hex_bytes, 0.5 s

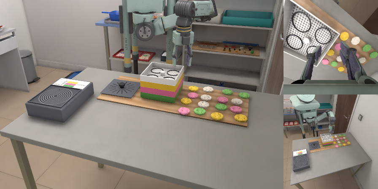R 179 483 1173, -1 100 0, 98 1 20, 56. Base. Camera 656, -1 49 87, 100 2 0

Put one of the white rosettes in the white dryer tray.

46AC06A1F7F47FC740881800800800
